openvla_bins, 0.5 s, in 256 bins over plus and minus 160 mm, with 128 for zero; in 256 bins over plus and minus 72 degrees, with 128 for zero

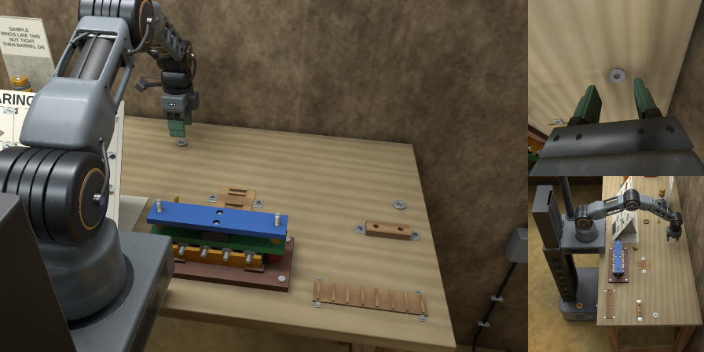R -211 -127 1182, -3 80 60, 14 -59 80, 52. Base. Camera 1522, 3 -80 -60

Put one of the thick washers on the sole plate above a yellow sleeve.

128 135 134 128 128 128 141 128 128 128
